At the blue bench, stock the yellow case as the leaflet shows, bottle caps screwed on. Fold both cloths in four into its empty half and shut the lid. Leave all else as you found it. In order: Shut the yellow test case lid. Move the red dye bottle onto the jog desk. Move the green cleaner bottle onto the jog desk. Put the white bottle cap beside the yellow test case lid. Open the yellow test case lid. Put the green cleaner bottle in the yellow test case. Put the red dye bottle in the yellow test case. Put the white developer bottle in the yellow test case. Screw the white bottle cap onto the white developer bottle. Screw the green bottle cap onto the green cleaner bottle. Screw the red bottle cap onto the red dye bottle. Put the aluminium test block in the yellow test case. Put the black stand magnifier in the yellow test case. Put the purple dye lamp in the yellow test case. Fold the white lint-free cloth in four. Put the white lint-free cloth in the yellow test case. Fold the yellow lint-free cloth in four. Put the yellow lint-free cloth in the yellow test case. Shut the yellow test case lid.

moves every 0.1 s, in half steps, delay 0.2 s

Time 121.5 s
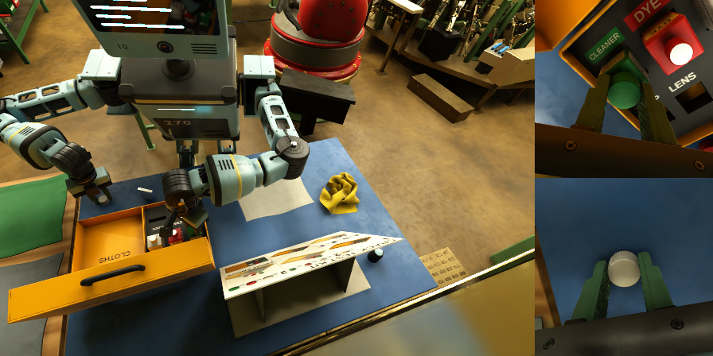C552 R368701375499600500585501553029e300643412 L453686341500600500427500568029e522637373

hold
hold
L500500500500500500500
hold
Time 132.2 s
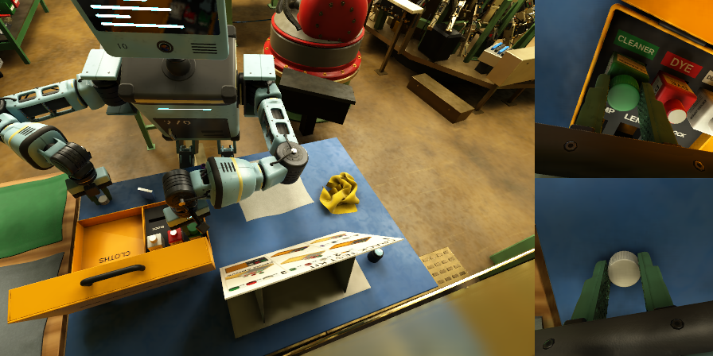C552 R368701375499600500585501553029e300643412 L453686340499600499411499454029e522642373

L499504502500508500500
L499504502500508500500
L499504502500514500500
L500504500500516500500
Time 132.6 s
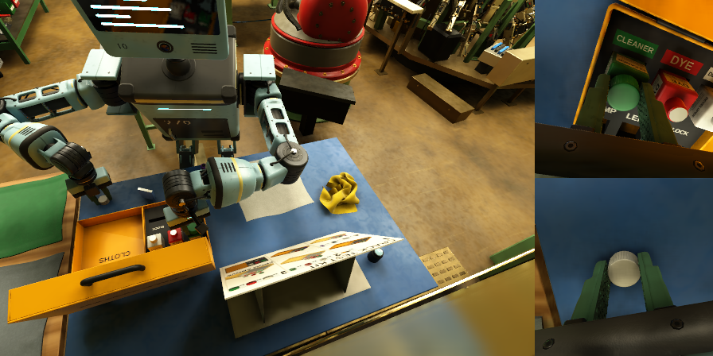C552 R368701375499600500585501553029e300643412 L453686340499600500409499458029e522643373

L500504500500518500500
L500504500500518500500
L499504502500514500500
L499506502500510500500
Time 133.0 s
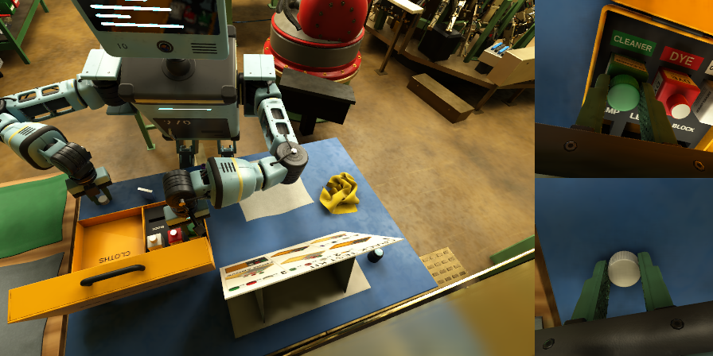C552 R368701375499600500585501553029e300643412 L453686340499600499406499466029e522643373

L501504503500510500500
L501504503500510500500
L500504500501510498500
L500504500501510498500
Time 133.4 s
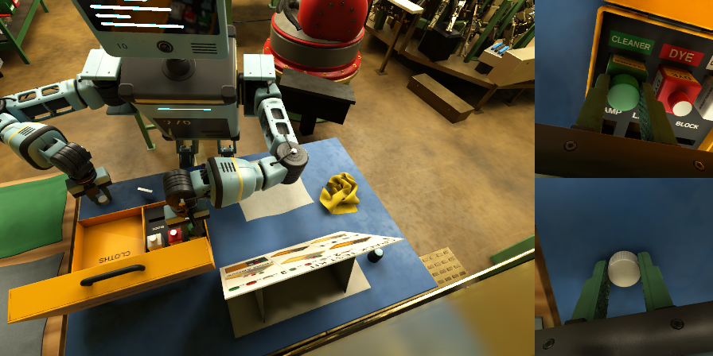C552 R368701375500600500585500553029e300643412 L453686340499600499405499469029e522643373

L500504500500512500500
L502504501500516500500
L501504503500514500500
L501504503500510500500
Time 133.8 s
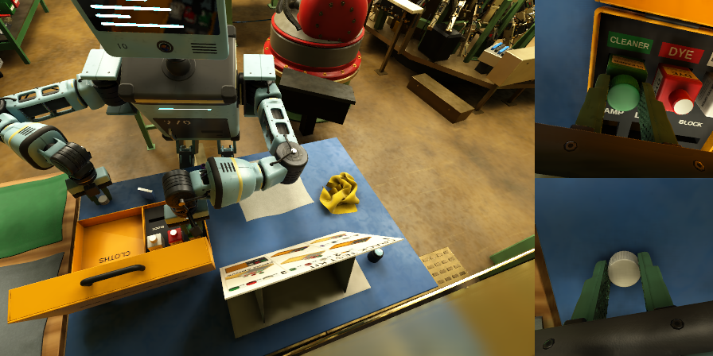C552 R368701375499600500585500553029e300643412 L453686340499600499403499476029e522643373

hold
hold
L500500500500500500500
hold
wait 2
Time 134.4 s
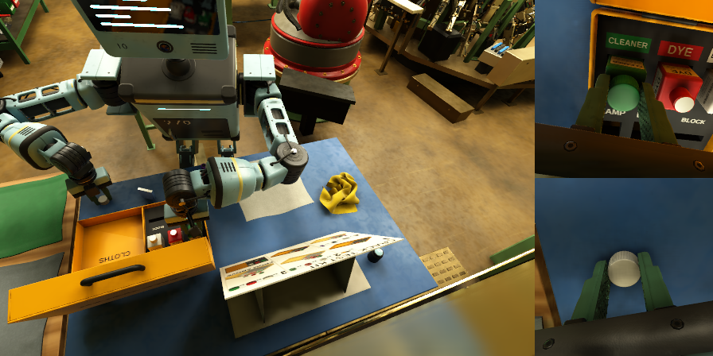C552 R368701375499600500585501553029e300643412 L453686340499600499403499477029e522643373

L500500500500500500515
hold
hold
hold
hold
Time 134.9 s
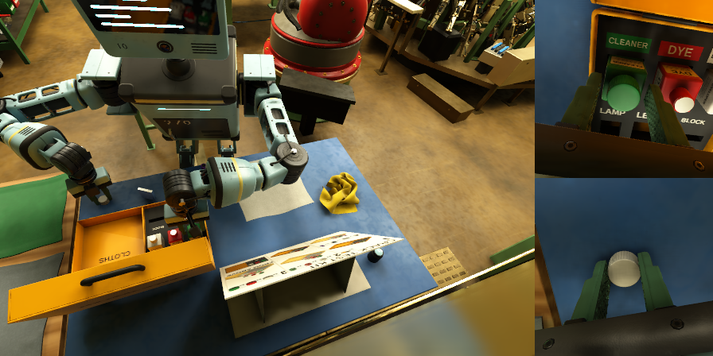C552 R368701375499600500585501553029e300643412 L453686340499600499403499477044e522643373

hold
R500490500 L501476503501506498500
R500480500 L501454507503504499503
R500470500 L508450512500488500500e506462501
R500464500 L514460517500472500503e520456505
R500462500 L518472519500466500500e525470507
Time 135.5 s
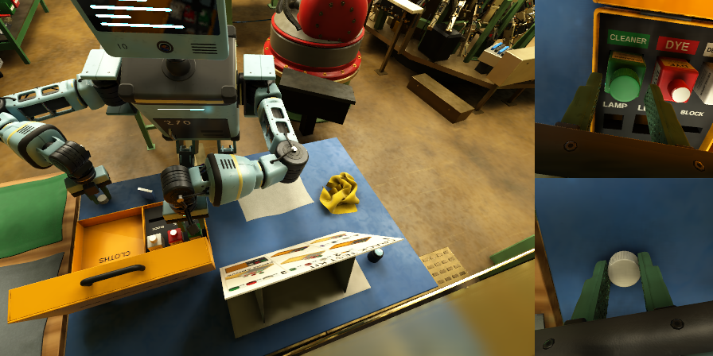C552 R368697375500600500585500553029e300642412 L454679342500600500403500475047e522638373

R500462500 L519486520502464501500e521488507
R500462500 L520490518502464501500
R500464500 L520494518501464498503
R500464500 L520496518501464498500
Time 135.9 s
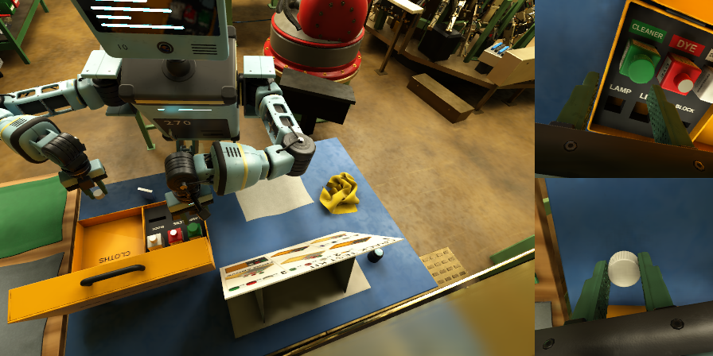C552 R368689375500600499585501553029e300638412 L457674345499600500412499453049e528633375

R501462498 L518490517500466500500
R501462498 L520492518500466500500
R503462499 L523492517500464500500
R506464496501498498500 L523492517500464500500e527480513
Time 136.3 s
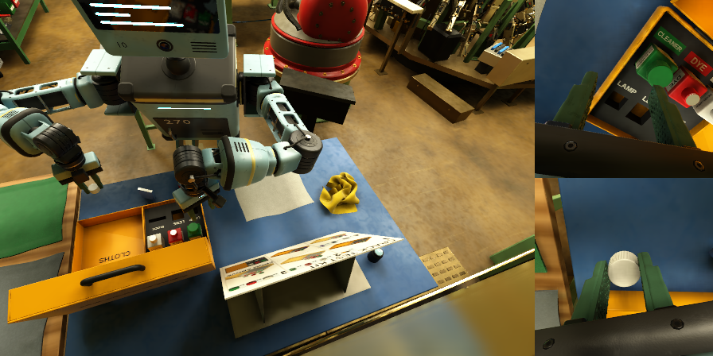C552 R368681375500600500585501553029e301636411 L462673349500600500427500431052e532633376

R510466492 L526492516502464501504e530466516
R517472488 L532494517502464501500e536478519
R524480480500498500500e520490467 L537494515502466501500e537494519
R528488478e523488464 L549494514502466501500e546502525
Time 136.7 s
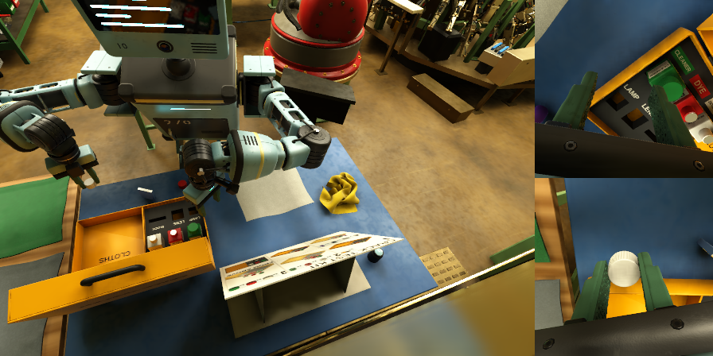C552 R369673374501600500584500554029e303635408 L467671353500600500449500414056e539628380

R531494477499498502500e523490464 L561492511501466503503e557498535
R530502478500496500500 L575498510500466504500e567502546
R531500477 L583496507500464504500
R530500478500498500500 L585498506500464504500
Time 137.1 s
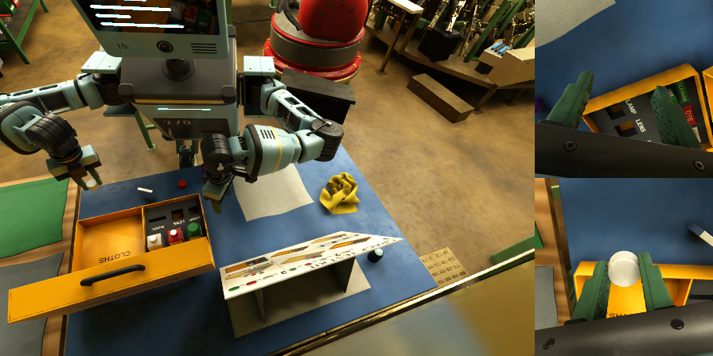C552 R376671368500600500583500556029e308633400 L481670356497600500477500403059e551629387

R530502478 L584500508500466504503
R531500477498496499500 L584496508500466504500
R531500477 L587494507500464504500
R531500477500498500500 L587496507500464504500
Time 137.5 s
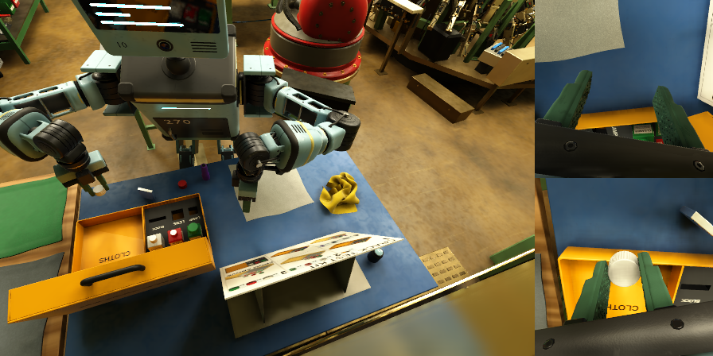C552 R382671364500600500582500557029e313632393 L498669358494600499500499400062e566631401

R531500477500498500500 L585496506500466504500
R530500478500496500500 L585496506500466504500
R530500478 L587498507499466506504
R531500477500498500500 L591498504497466505500
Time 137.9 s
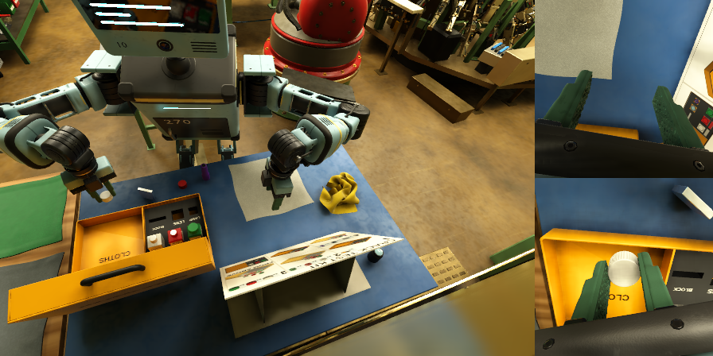C552 R390671358500600500580500559029e320632387 L519668359490599497531500405062e575633415

R531500477 L594498501497468505500
R529500476498496499500 L594500497496474509500
R529500476 L596500492493480510500
R530500478500498500500 L598502488491482511500
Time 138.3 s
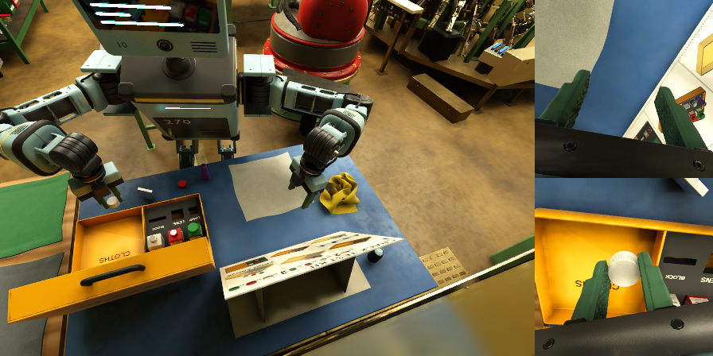C552 R396671354500600500580500560029e326632381 L537668360487599493550500414066e581634430

R530500478499498502500 L596504487491484511500
R531500477499496502500 L596502487489486510503
R531500477 L597502485489486510500
R531502477500498500500 L597502485491486511500
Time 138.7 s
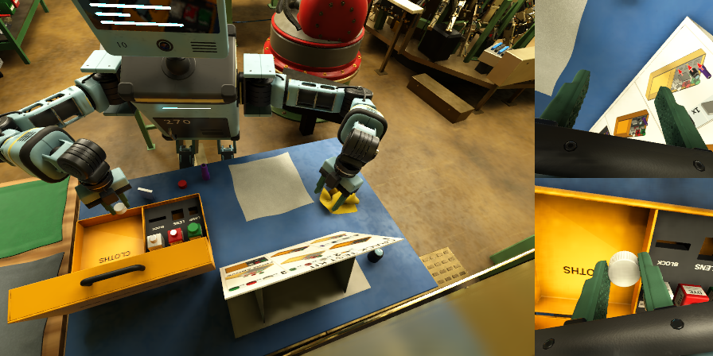C552 R402671349500600500578500562029e333632377 L559668357480597484561500421068e584635440

R531502477498498499500 L596502487491486509500
R531500477498496499500 L597502485490484508500
R531500477 L595504484489484510500
R531500477500498500500 L591508478491486511500
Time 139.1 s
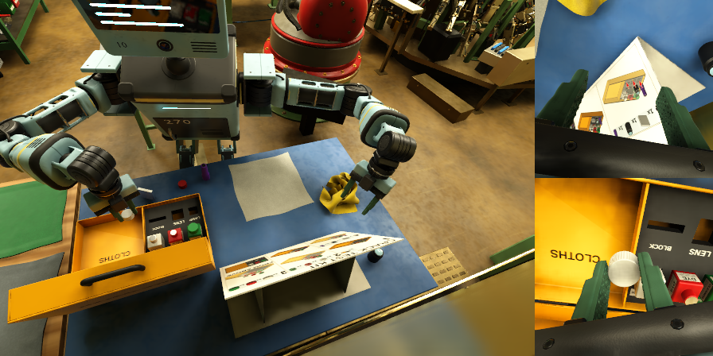C552 R410672343500600500577500564029e340632373 L583669354474593473571499429069e584636442

R531500477500498500500e533490486 L584514466489488510500e495500463
R529500476500498500500 L551530442490490507500e489500442
R528500478500496500500 L518542422493494506500e481502427
R529500476 L496550412494498504500e474512413
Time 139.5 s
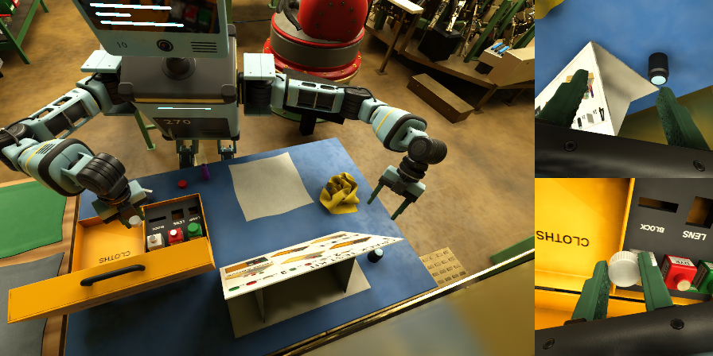C552 R417672338500600500576500566029e348631370 L600673347469588464577500436069e583636434

R529500476498498499500 L489550414495500502500e466514416
R525500483498498499500 L488544431495500502500e469514424
R518500489 L490528449
L493514472
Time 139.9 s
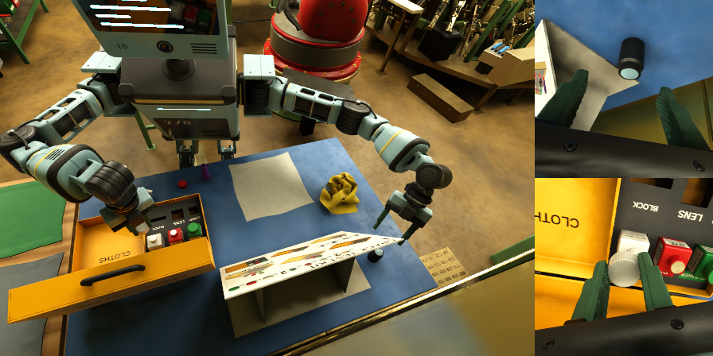C552 R422672333500600500574500567029e355630368 L599683331467586461577501436069e576639416

hold
hold
R500500500
hold
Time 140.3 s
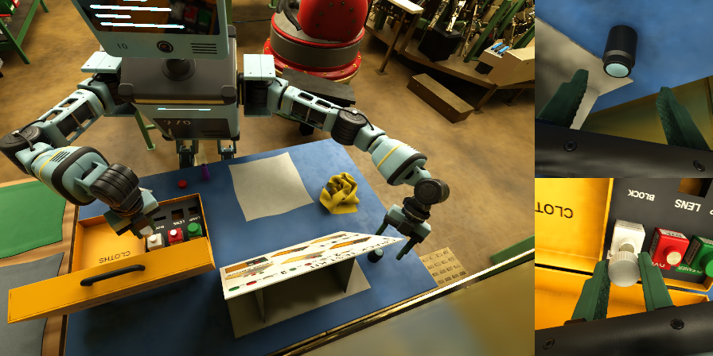C552 R424672333500600500574500567029e356630367 L598685326467585460577500436069e574640412

R500508500502496501500
R502514501502492501500
R503520499500490500500
R503524499500490500500
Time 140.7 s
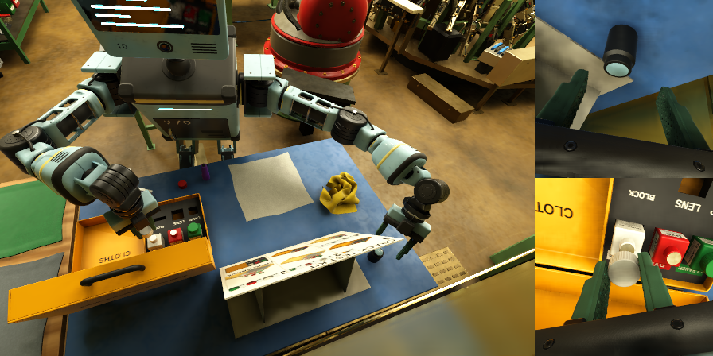C552 R424673332500600500573500569029e356631367 L598685326467585460577500436069e574640412

R502526501500488500500
R503526499500488500500
R503520499500492500500
R502514501500494500500
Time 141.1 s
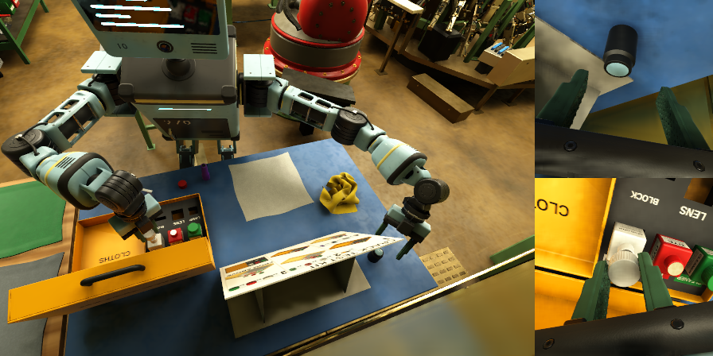C552 R424679332500600500566500575029e356634367 L598685326467585460577500436069e574640412

hold
R500502500
hold
hold
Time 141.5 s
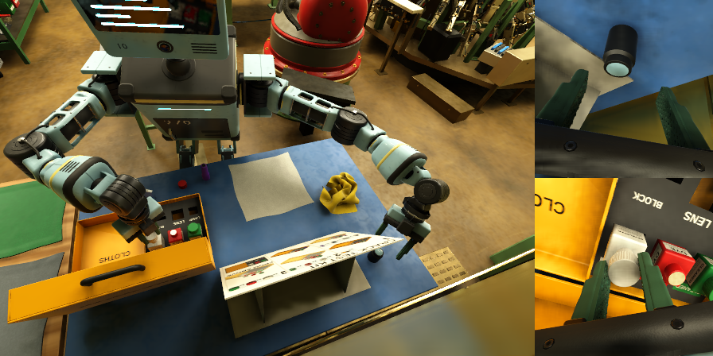C552 R425680332500600500564500577029e357635367 L598685326467585460577500436069e574640412

R500502500
R500506500501500498500
R500508500
R500508500
R501510498
R500508500
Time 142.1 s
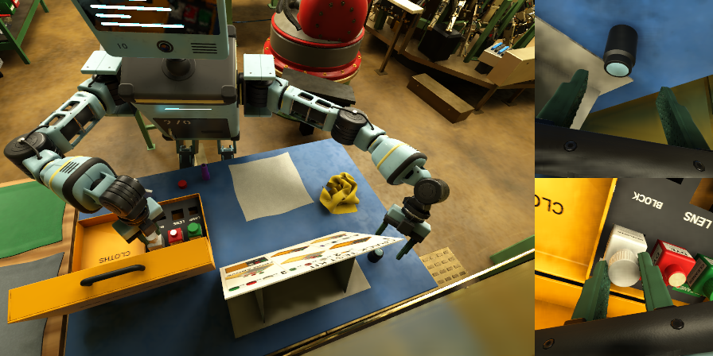C552 R425682332500600501564499577029e356636367 L598685326467585460577500436069e574640412

R500508500
R500508500
R500508500
R500510500
